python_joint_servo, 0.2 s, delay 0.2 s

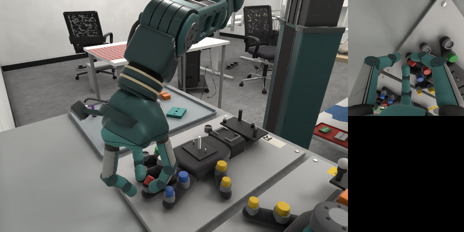R joints -71 49 38 -17 -50 -153, 305 565 57, 0 0 -100, -64 -77 0, 24, tips 0 -20 152, 18 10 153, -18 10 153. Torso joints 717. Base. Camera 211 845 332, 12 -88 -47, -99 -12 -3
arm.servo_j([-1.234, 0.858, 0.668, -0.299, -0.880, -2.671])
arm.gripper.move(0.024)
arm.move_thumb(0.000, -0.020, 0.152)
arm.move_index(0.018, 0.010, 0.153)
arm.move_middle(-0.018, 0.010, 0.153)
torso.move(0.717)
base.move(0.000, 0.000, 0.000)

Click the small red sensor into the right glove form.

arm.servo_j([-1.245, 0.767, 0.888, -0.273, -1.011, -2.703])
arm.gripper.move(0.025)
arm.move_index(0.018, 0.011, 0.153)
